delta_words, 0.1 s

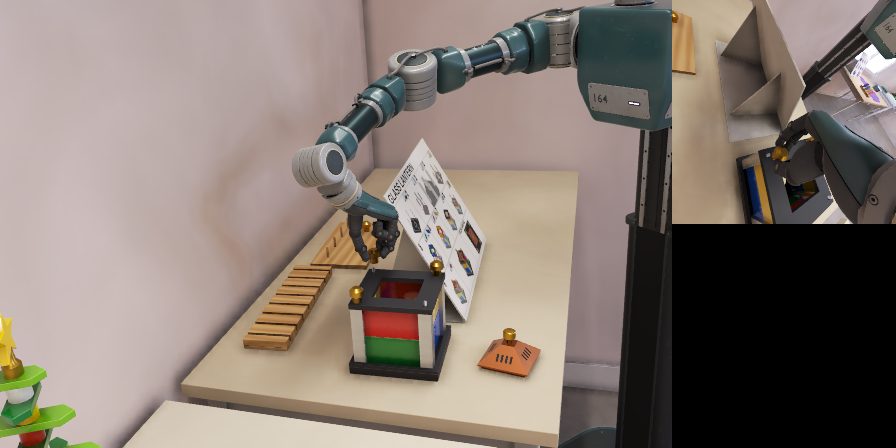R 23 533 1210, 0 100 0, 85 0 52, 17, tips 15 30 124, 23 62 125, 6 62 125, -10 43 56, -22 41 51. Base. Camera 714, -3 36 93, 100 9 0

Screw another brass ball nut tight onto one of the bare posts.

R away 1 close 14t502515496i499491497m500493497r500499500l501500500 B500500500
